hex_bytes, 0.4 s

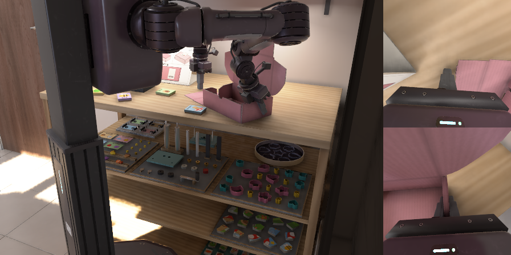R 258 476 1242, 43 85 29, 57 -1 -82, 9. L 39 488 1577, 1 100 0, 56 0 -83, 0. Base. Camera 506, 0 40 92, 100 0 0

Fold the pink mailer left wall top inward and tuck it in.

800800800800800800EE37F38C08418067E9802FFC800800800
